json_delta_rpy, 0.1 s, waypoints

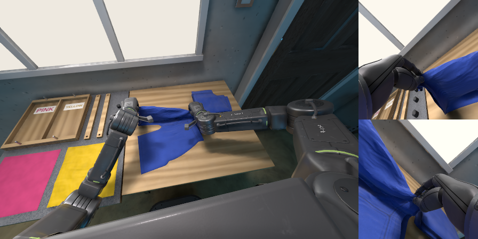R 543 -165 67, 42 0 -91, 91 3 42, 0, tips 14 39 101, 17 52 106, 2 48 104, -10 43 102, -23 44 92. L 552 101 143, 42 1 -91, -91 -2 -42, 0, tips 17 -42 101, 17 -52 107, 3 -40 102, -10 -40 102, -23 -42 92. Base. Head -11 54. Camera 125 -15 605, 57 -12 -81, -20 -98 0

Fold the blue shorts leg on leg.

{"right": {"position": {"x": -12.0, "y": -1.8, "z": 2.6}, "rotation": {"roll": 0.2, "pitch": -1.4, "yaw": 0.0}, "thumb": {"thumb_x": 3.8, "thumb_y": 28.3, "thumb_z": -19.8}, "index": {"index_x": -0.2, "index_y": -24.8, "index_z": -11.5}, "middle": {"middle_x": 1.6, "middle_y": -9.6, "middle_z": -4.9}, "ring": {"ring_x": 0.1, "ring_y": 1.5, "ring_z": -0.6}, "little": {"little_x": 0.2, "little_y": 0.9, "little_z": 0.0}}, "left": {"position": {"x": -32.0, "y": -1.6, "z": 5.8}, "rotation": {"roll": 0.2, "pitch": -4.1, "yaw": 0.0}, "thumb": {"thumb_x": 2.1, "thumb_y": -28.7, "thumb_z": -20.6}, "index": {"index_x": -0.8, "index_y": 28.6, "index_z": -13.4}, "middle": {"middle_x": 1.2, "middle_y": 4.7, "middle_z": -2.0}, "ring": {"ring_x": 0.0, "ring_y": 0.1, "ring_z": 0.0}, "little": {"little_x": 0.1, "little_y": 0.0, "little_z": 0.0}}, "base": {"forward": -0.2, "left": 0.1, "turn_left": 0.0}, "head": {"pan": -0.2, "tilt": 0.0}}
